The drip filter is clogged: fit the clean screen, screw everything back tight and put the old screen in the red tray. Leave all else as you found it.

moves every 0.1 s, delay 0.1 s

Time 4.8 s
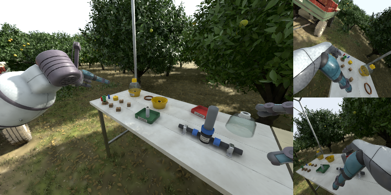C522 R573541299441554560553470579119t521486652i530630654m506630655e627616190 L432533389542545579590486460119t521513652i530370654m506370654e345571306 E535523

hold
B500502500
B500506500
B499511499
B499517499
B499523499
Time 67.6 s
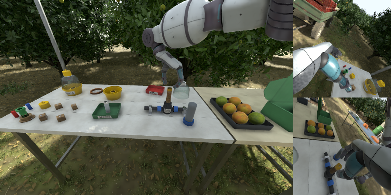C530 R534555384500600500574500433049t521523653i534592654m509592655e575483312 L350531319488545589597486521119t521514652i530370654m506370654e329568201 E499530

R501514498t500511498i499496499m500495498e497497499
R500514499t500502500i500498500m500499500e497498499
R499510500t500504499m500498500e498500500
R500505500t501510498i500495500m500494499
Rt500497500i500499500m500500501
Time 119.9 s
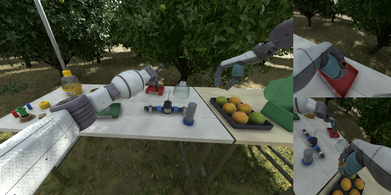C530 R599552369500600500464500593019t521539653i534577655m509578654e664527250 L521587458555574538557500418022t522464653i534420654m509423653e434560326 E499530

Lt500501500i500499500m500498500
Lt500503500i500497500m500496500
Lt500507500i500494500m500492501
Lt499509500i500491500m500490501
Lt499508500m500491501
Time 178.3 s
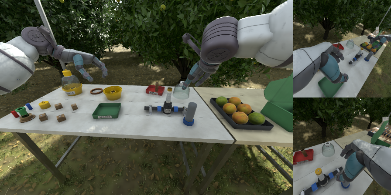C530 R557551368473589537580500559074t521511653i534605655m509605654e645495268 L437540376558574465448500415059t521482653i534402654m509402654e351554281 E499530

R526511485507476509500
R526515485506475510500
R527518485506475511500e530565439
R527521486505476512500e521559445
R523527490504481510500e514544456
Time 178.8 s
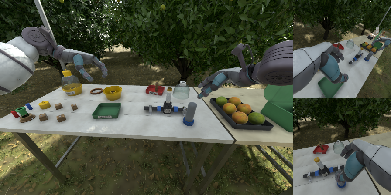C530 R569557359445578529547500588075t521510653i534606655m509606654e667526238 L437540376558574465448500415059t521482653i534402654m509402654e351554281 E499530

R516533494502487508500e506528471
R507535498501493504500e503515486
R502530501500497502500
R500518501
R500507500
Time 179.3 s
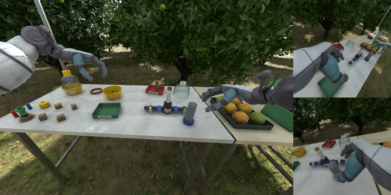C530 R575571355432571519527499596075t521510653i534606655m509606654e671539224 L437540376557574465448500415059t521482653i534402654m509402654e351553281 E499530

R500501500
hold
hold
hold
R492508503t500505500i500497500m500497500
R483515506t500507500i500495500m500495500
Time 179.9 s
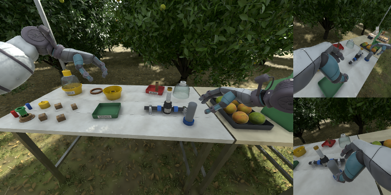C530 R575573355432571519527500596075t521510653i534606655m509606654e671539224 L437540376557574465448500415059t521482653i534402654m509402654e352553281 E499530

R479518508i500495500
R481517508t500505500i500495500m500495500
R485515506t500499500i500499500m500500501
R487513504t501506500i500497500m500497500e497501514 Le500500499
R489512503t501500500i500499500m500499500
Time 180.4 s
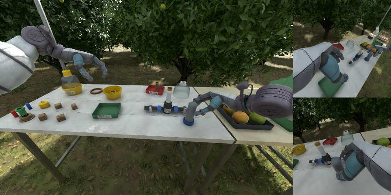C530 R566581358432571519527500596062t521517653i534599655m509600655e669536234 L437540376557574465448500415059t521482653i534402654m509402654e352553281 E499530

R490511502t500503500i500498500m500497499
R494506502t500512499i499493500m500493499
Rt500502500i500499500m500499500
R500500500t500497500
Rt500498501i500498500m500499501
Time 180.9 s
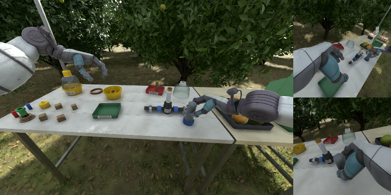C530 R562585360432571519527500596048t522526653i533594655m509594654e668537238 L437541376557574465448500415059t521482653i534402654m509402654e352554281 E499530

Rt500505500i500493500m500494500
Rt500510500i500489500m500491500
Rt500511500i500489500m500490500
Rt500511500i500489500m500489500
Rt500502499i500498499m500499499
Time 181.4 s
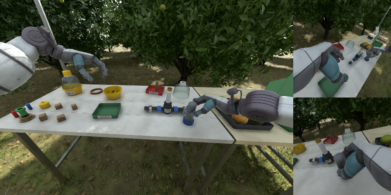C530 R562585360432571519527500596038t521529653i534587655m509588655e668537238 L437540376557574465448500415059t521482653i534402654m509402654e352554281 E499530

Rt501513497i499494498m500496498
Rt502523493i498491497m499493496
Rt503525493i498488497m499490496
Rt503526493i499486497m499488496
Rt502525493i499485496
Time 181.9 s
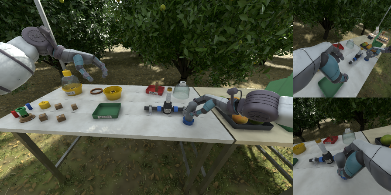C530 R562585360432571519527500596035t522531653i533585655m508586654e668537238 L437540376557574465448500415059t521482653i534402654m509402654e352554281 E499530

hold
hold
R500491500
R500480500500501500500
R500466499500503500500
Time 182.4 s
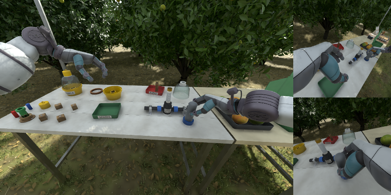C530 R562584360432571519527500596034t521531653i534584655m508586654e668537238 L437540376557574465448500415059t521482653i534402654m509402654e351554281 E499530

R500456498500506500500
R499446498500508500500
R499441499500509500500
R499439499500509500500
R498440499500510500500
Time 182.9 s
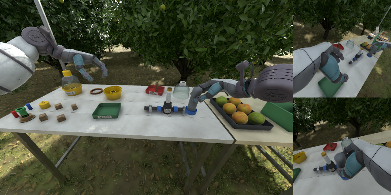C530 R562561360434570526537500593034t521531653i534584655m508586654e668534238 L437540376557574465448500415059t521482653i534402654m509402654e352554281 E499530

R494443503500510500500e492486522
R488449509500510499500e488485533
R478467517500510499500e484484542
R471483524500509500500e479480546
R467498527500508500500
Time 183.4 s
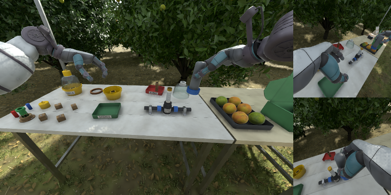C530 R558534363440571537553500585034t521531653i534584655m508586654e663525251 L437540376557574465448500415059t521482653i534402654m509402654e351554281 E499530

R468503528501507500500
R469507526501506500500
R470506525500506500500
R473505522500505500500
R478504519501504500500e479491526
